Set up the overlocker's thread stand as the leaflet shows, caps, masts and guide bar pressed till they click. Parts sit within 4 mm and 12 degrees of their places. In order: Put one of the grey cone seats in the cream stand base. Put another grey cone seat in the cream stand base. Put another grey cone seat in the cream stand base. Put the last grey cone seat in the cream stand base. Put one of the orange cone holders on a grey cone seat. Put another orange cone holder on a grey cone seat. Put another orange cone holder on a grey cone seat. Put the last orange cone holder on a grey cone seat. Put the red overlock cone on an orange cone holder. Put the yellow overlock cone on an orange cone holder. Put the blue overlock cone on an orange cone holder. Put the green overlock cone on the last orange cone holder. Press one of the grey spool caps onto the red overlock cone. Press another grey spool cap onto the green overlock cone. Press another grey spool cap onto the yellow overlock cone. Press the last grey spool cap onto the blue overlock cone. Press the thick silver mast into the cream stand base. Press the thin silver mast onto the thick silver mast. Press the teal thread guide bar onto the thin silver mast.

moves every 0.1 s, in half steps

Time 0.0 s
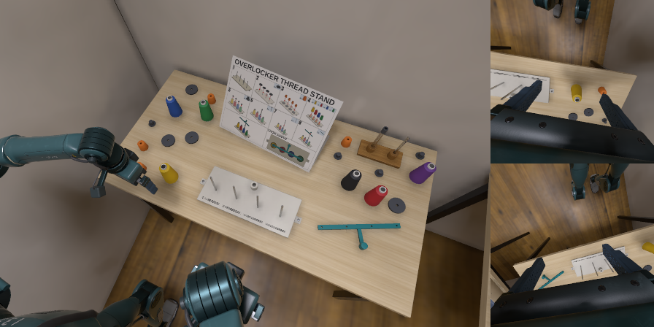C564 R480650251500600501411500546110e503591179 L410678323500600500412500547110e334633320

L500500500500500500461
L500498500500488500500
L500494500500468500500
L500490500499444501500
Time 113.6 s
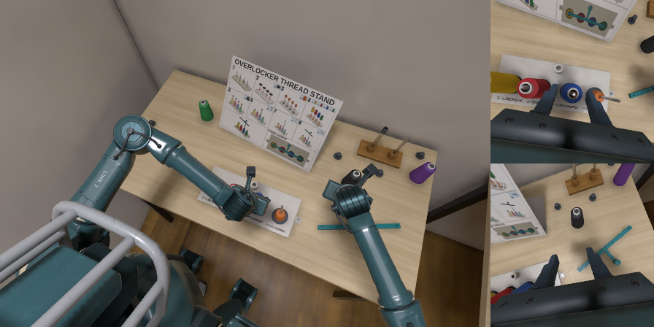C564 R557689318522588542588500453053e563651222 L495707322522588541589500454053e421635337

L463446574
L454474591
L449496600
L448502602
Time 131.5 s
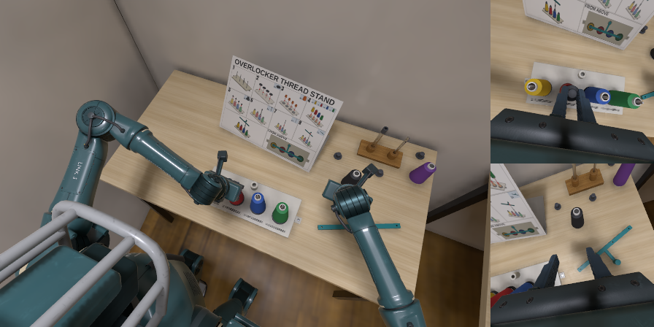C564 R557689318522588542588500453053e563651222 L476700329522588541589500454017e402631344

L500506500
L500510500
L500512500
L500512500
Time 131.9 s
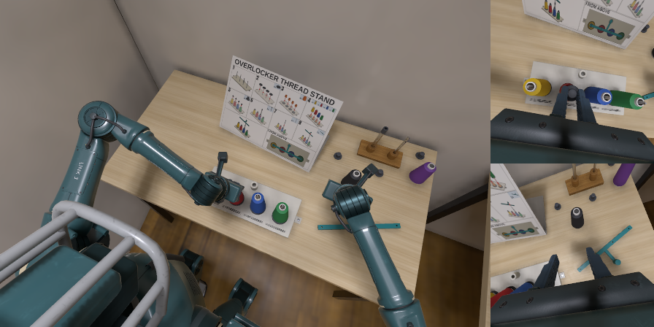C564 R557689318522588542588500453053e563651222 L476702329522588541589500454017e402632344

L500510500
L500510500
L500512500
L500512500
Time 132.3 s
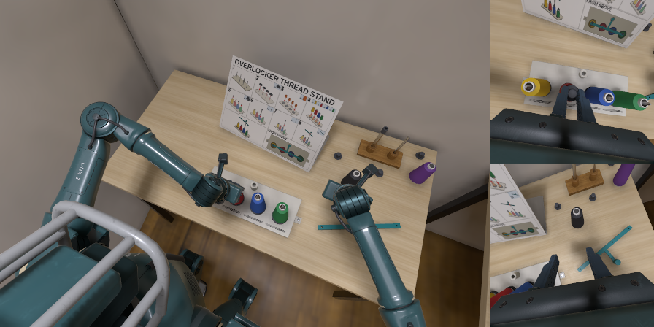C564 R557689318522588542588500453053e563651222 L476705329522588541589500454017e403633344

L500512500
L500510500
L500512500
L500516500
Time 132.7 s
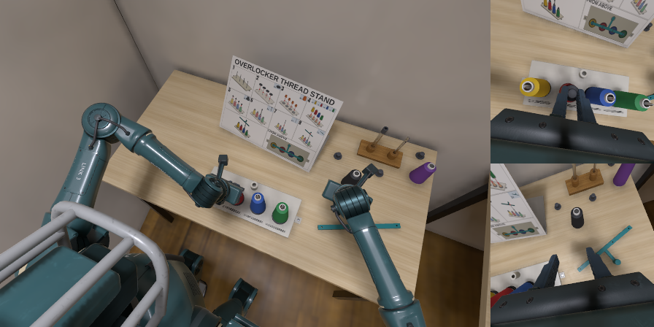C564 R557689318522588542588500453053e563651222 L476706329522588542589500454017e403634344

L500520500
L500524500
L501502501499500501500
hold
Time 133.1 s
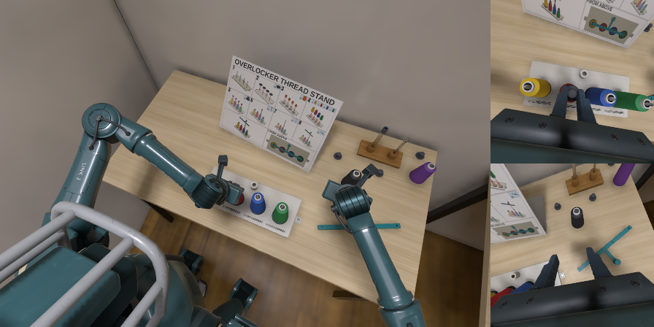C564 R557689318522588542588500453053e563651222 L476706329522588542589501454017e404634344

hold
hold
hold
hold
L500500500499500499512
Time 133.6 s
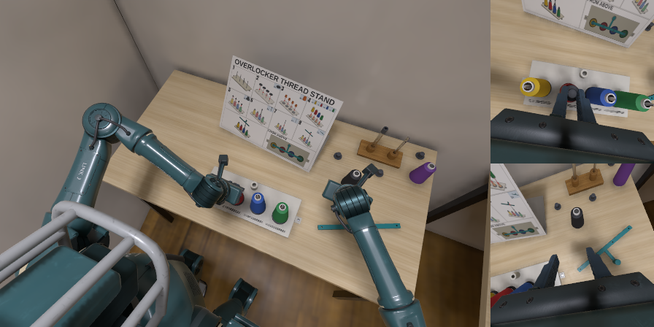C564 R557689318522588542588500453053e563651222 L476706329521588542589500454017e403634344

hold
L500498500
hold
hold
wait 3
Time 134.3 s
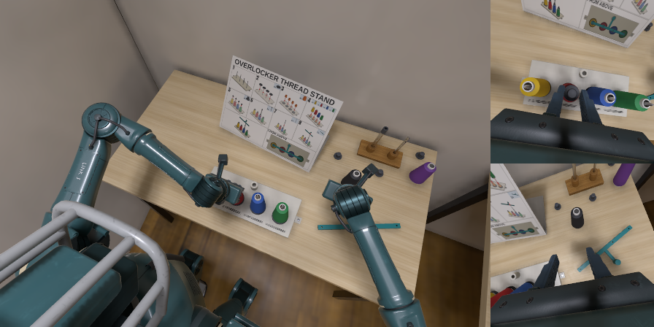C564 R557689318522588542588500453053e563651222 L476706329522588542589500454029e403634344

R514510495499504501480 L497474506
R529524489494508503500 L491448514
R542550483491512505500 L472438540
R547570480490514507500 L452446565499500501500
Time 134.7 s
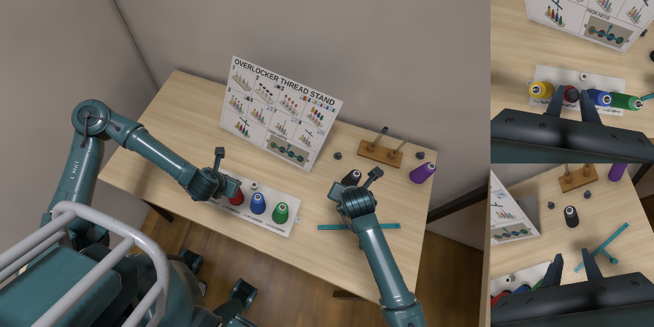C564 R562694316522590538586501449033e563652221 L474697333522588542589500454029e397630345

R553582480489516505500 L441450583
R553582480489516505500 L440452585e407486497
R549582479490516507500 L438454586
R542572483493516507500 L440456585
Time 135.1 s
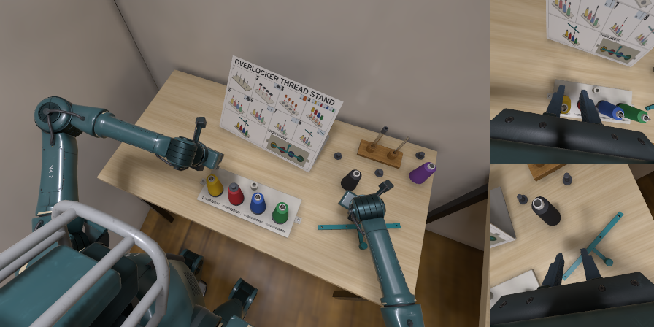C564 R573711312521594528580500440033e563656221 L462687350522589541589500454029e377628345

R529560489493512504500 L440454585
R516544493496508501500 L440454585
R507524496499504501500 L440456582
L446462576
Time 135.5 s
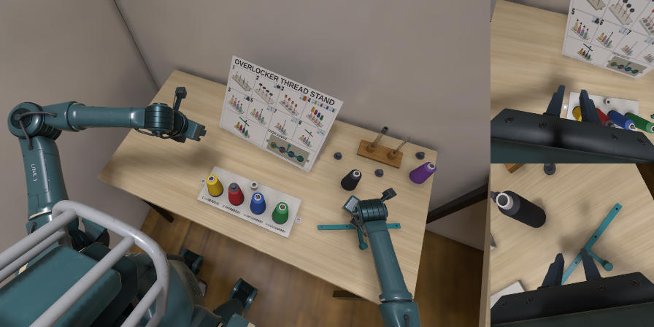C564 R577721310520595523575500434033e563659223 L449678368522588541589500454029e361629342

L457480560e468502489
L469498543
L482504522
L494502508
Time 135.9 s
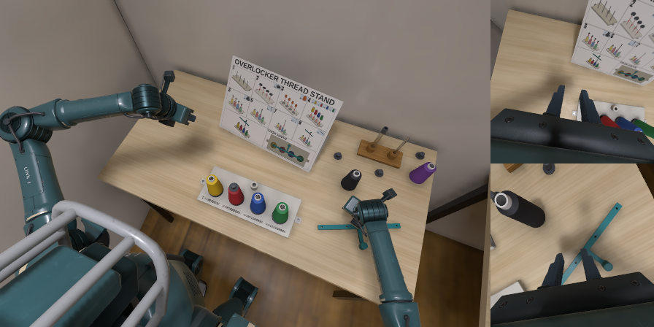C564 R577721310520595523575500434033e563659223 L442675378522589541589500454029e356631340

hold
hold
hold
hold
B502497502
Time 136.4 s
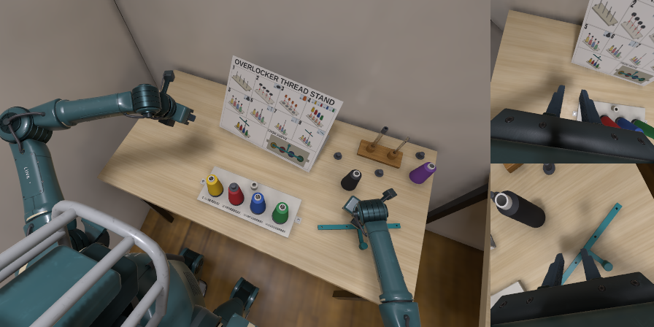C564 R577721310520595523575500434033e563659223 L442675378521588541589500454029e356631340

B506492506
B510486511
B514480515
B518474519
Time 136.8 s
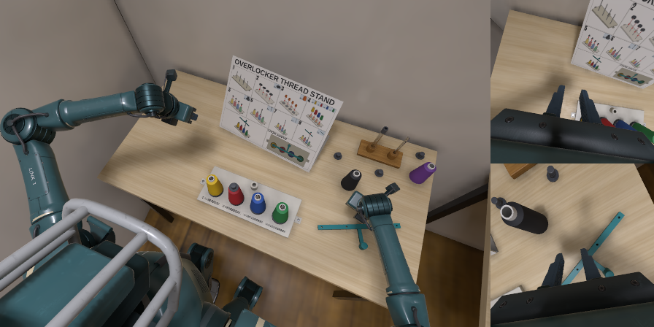C564 R580721314520595524577500436033e569659227 L444675379521588542590500456029e359631339

B522470522
B524468524
B526466526
B527464527
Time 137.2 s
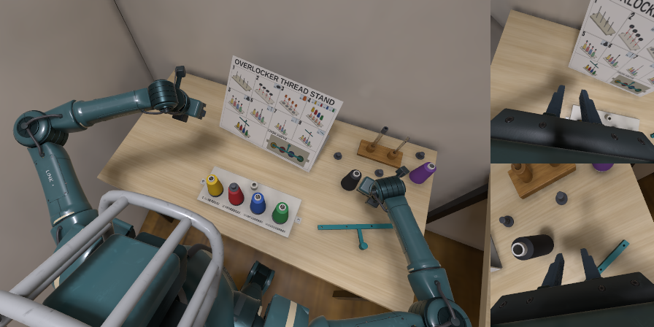C564 R592721328518595525581500442033e586659240 L450675382517588543593500463029e369631337

B528463528
B527464527
B525465527
B523468525
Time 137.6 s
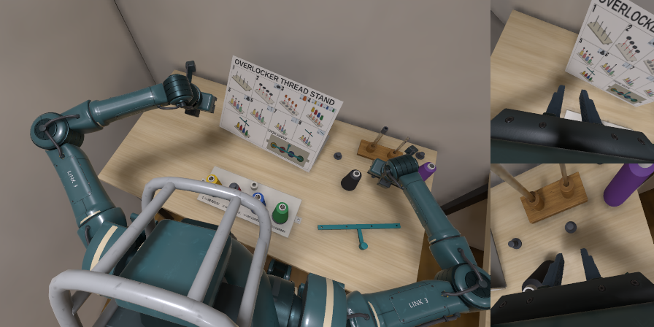C564 R601721342516595526585500448033e603659255 L457675387514588544595500469029e379631335

B521472522
B518476518
B514481514
B510486510
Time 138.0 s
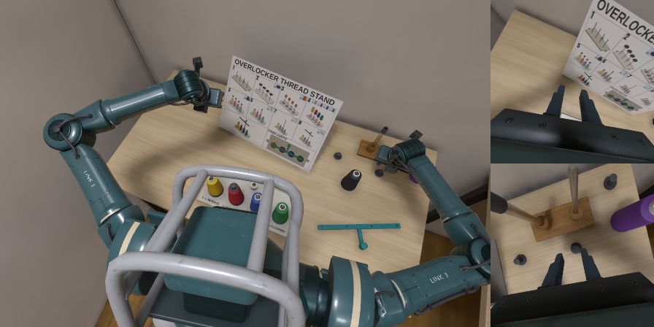C564 R609721356514595527589500453033e615659267 L462676391511588545597500475029e386631334

B505492506
hold
hold
hold
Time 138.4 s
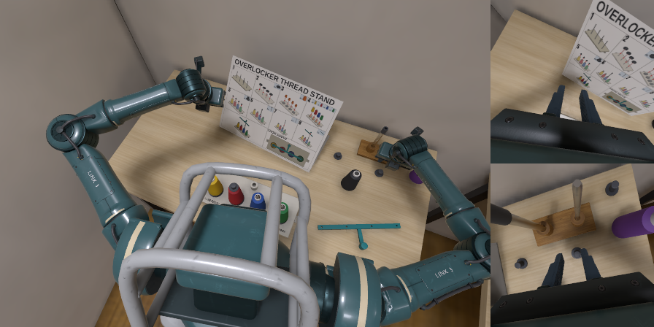C564 R610721358514595527589500454033e617659269 L462675391511588545597500477029e388631334

hold
hold
hold
R503510494
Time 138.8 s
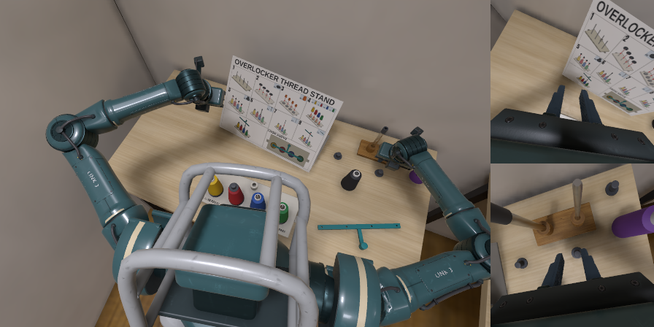C564 R610721358514595528589500454033e617659269 L462675391511588545597500476029e388631334

R505524490
R505536490
R502540496500502500500
R501530499
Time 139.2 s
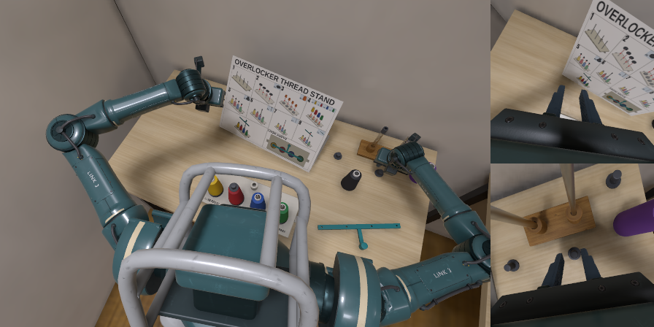C564 R611728356514595527589500454033e617661268 L462675391511588545597500476029e388631334

R500516500
R500506500
hold
R500502500
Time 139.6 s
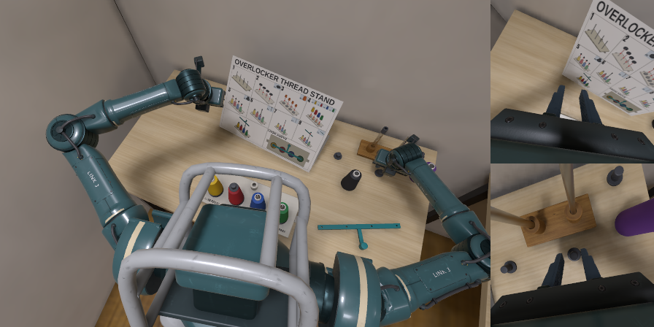C564 R611729356514595527589500454033e617662269 L462675391511588545597500476029e388631334

hold
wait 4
R499498499
hold
hold
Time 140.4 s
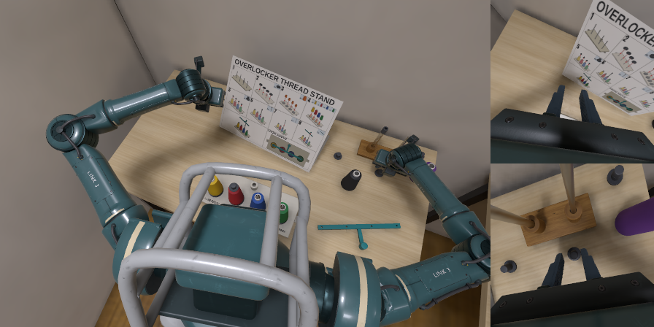C564 R611729356514595527589500454033e617662268 L462675391511588545597500476029e388631334

hold
R500518497
R497536494
R497540494
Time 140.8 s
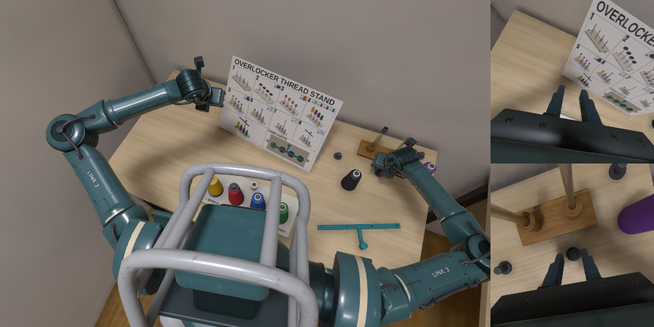C564 R610734355514595527589500453033e617663268 L462675391511588545597500476029e388631334

R499528499500498500467
R500516500
hold
hold
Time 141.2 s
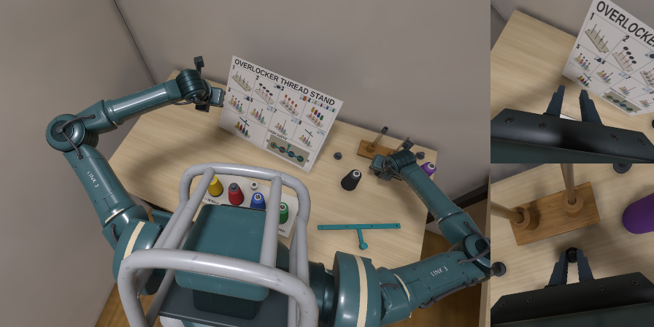C564 R610737355514595527589500454018e616664269 L462675391511588545597500476029e388630334

hold
R500476500
R499446499500502500500
R492414497500504500500
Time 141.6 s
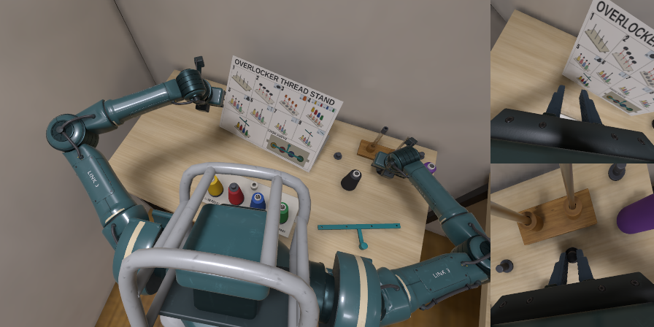C564 R610732355514595528589500454018e617663268 L462675391511588545597500476029e388631334

R479402492499504499500
R459404483500504500500
R438416476500506500500e504468493
R422436467e501474499
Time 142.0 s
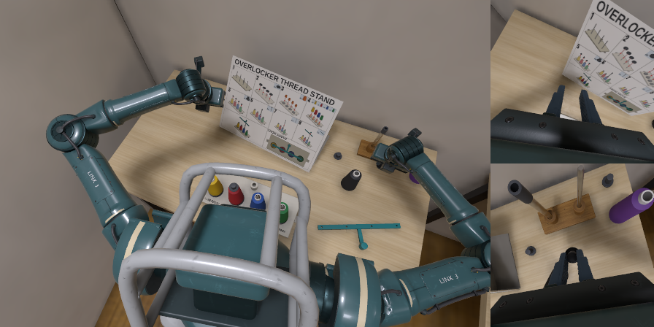C564 R602712352515595528587500451018e618657265 L462675391511588545597500476029e388631334

R409456462497504500500
R402474458499506501500
R396482458
R396486458499504501500
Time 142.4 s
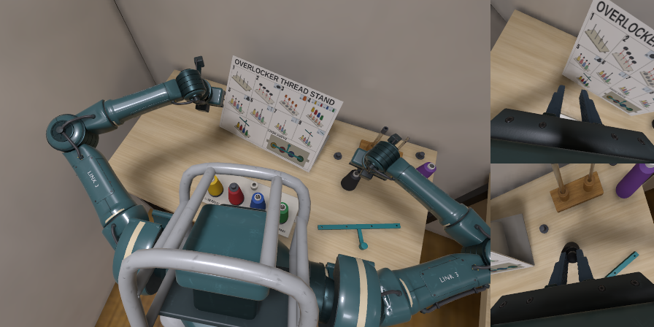C564 R580705342516595527585500448018e618655267 L462675391511588545597500476029e388631334

R396486458499504501500
R398486456499506501500
R398484456500506500500
R399484458e470488570
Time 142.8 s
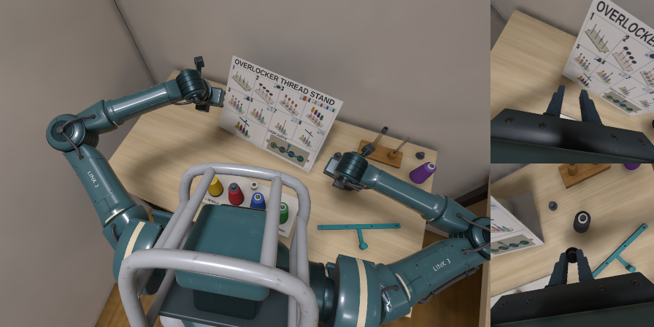C564 R559702333517595526583500445018e614655277 L462675391511588545597500476029e388631334

R396486458500504500500
R398486456499504501500
R399484458499506501500e438478589
R399484458e423456590
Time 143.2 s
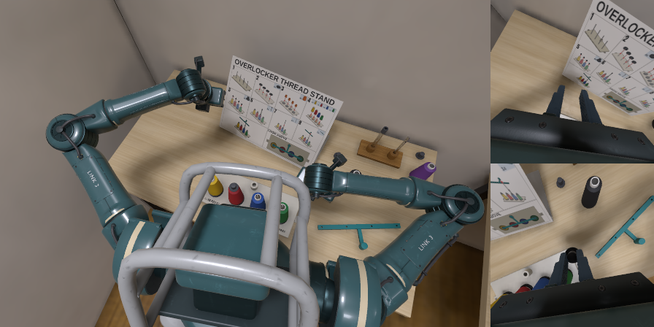C564 R538698324518595525581500442018e604651295 L462675391511588545597500476029e388630334

R399486458500504500500e413438585
R404488459500506500500e403446578
R409490462e399442565
R431504471499504501500e422458543
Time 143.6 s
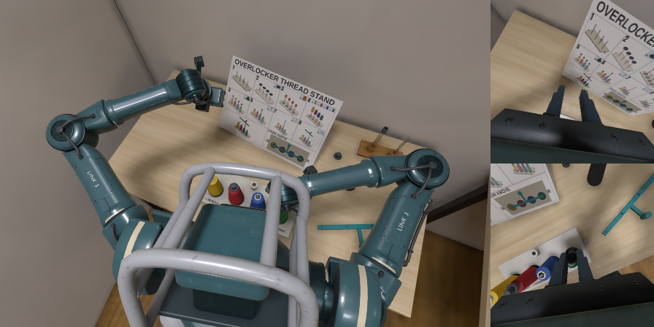C564 R518696315519595525580500440018e584639311 L462675391511588545597500477029e388630334

R458518482
R482520492
R494514497
hold
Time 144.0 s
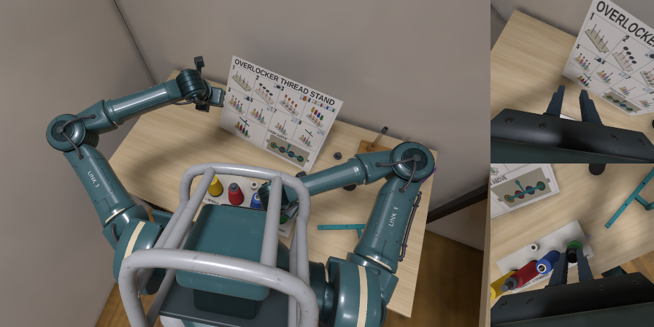C564 R515700314519595524579500439018e577638315 L462675391511588545597500476029e388631334

R500502500
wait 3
R500502500
R500506500
R499510499
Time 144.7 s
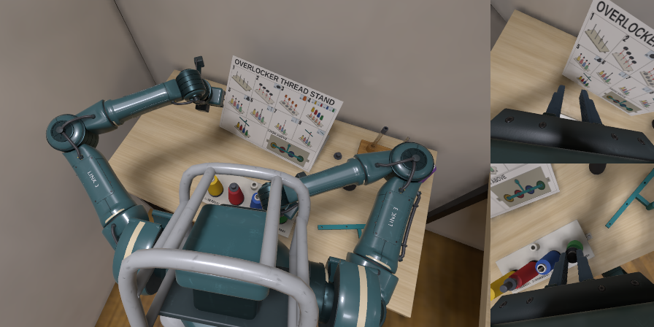C564 R515700314519595525579500439018e577639315 L462675391511588545597500476029e388631334

R499510499
R500510500
R500510500
R500512500
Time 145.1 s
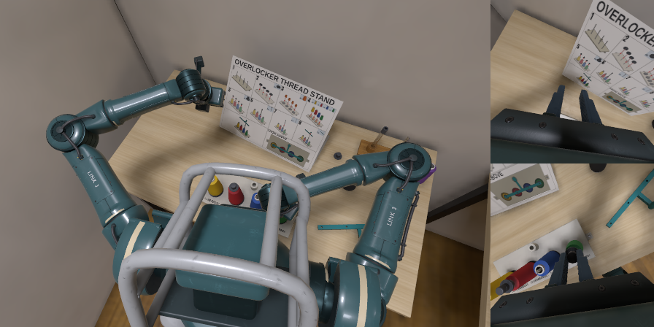C564 R514703314519595524579500439018e577640315 L462675391511588545597500476029e388631334

R500512500
R500512500
R500510500
R500510500
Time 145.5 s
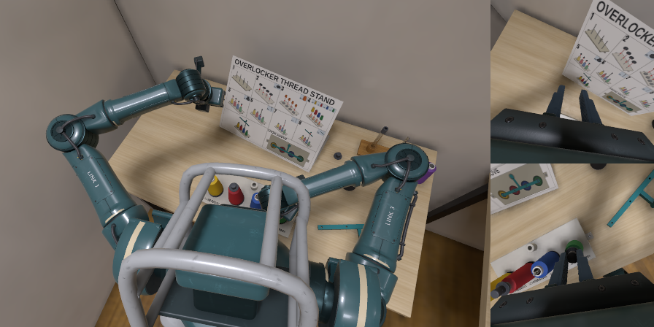C564 R514705314519595524579500439018e577642316 L462675391511588545597500476029e388631334

R500512500
R500514500
R500518500
R500522500
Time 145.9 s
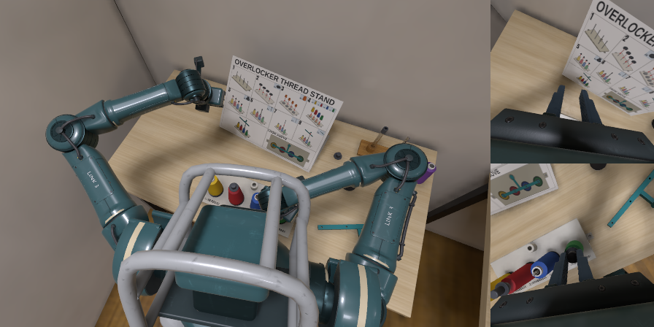C564 R514706313519595526579500439018e576642316 L462675391511588546597500476029e388631334

R500500500
hold
hold
hold
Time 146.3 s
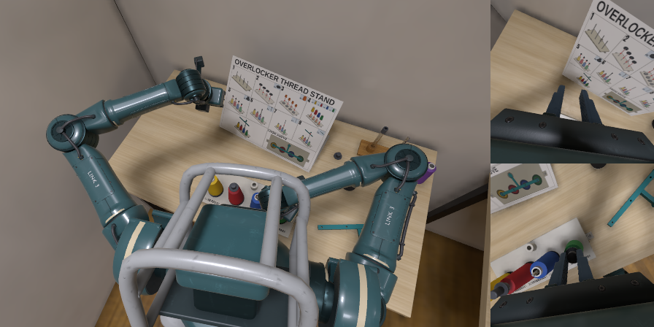C564 R514706313519595524579500439018e577642316 L462675391511588545597500476029e388631334

hold
hold
R500498500500500500512
hold
R500500500
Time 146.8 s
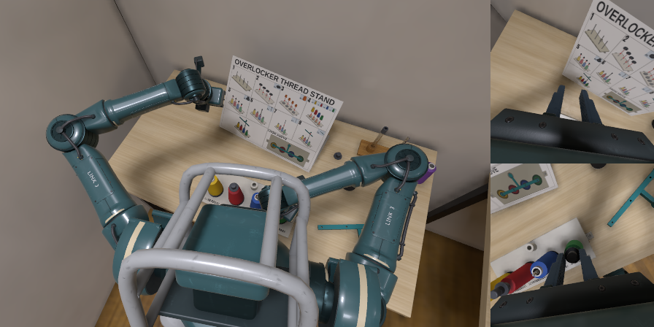C564 R514706313519595524579500439030e577642316 L462675391511588545597500476029e388631334

hold
hold
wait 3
R503472500
R513446505500500500528
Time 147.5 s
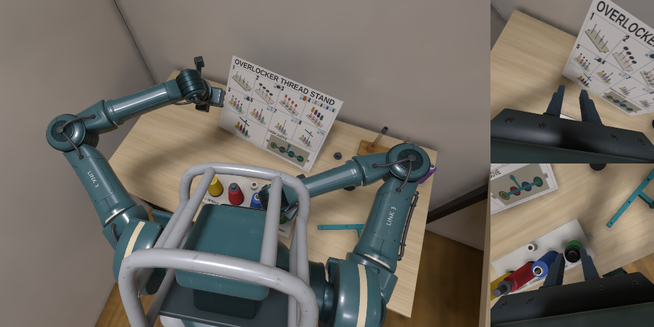C564 R515704313519595524579500439030e577641315 L462675391511588545597500476029e388631334

R545440513
R581456522
R604478528
R608494530
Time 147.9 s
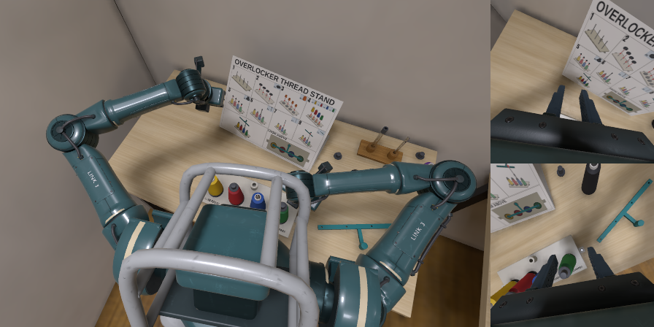C564 R529694318518595524579500439058e594638303 L462675391511588545597500476029e388631334

R611506530
R611508530
R612510531
R609510531e549516404
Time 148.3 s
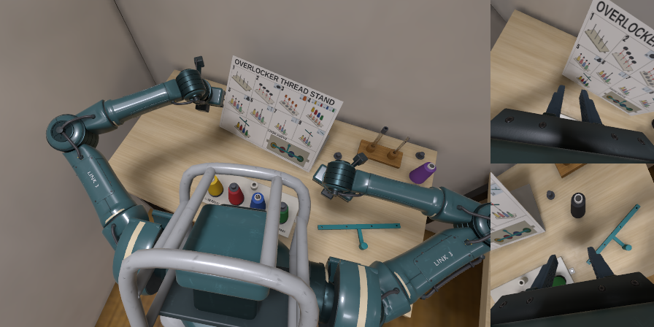C564 R555696325519595524579500439058e611644282 L462675391511588545597500476029e388631334

R609510531
R609510531
R611510530
R611510530
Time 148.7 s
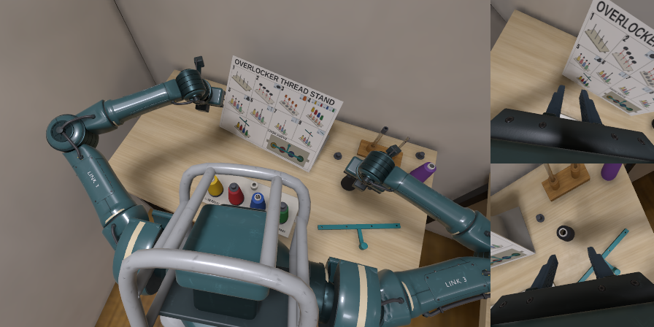C564 R578698331519595524579500439058e618647264 L462675391511588545597500476029e388631334

R609508531
R611510533
R609510531
R611510530
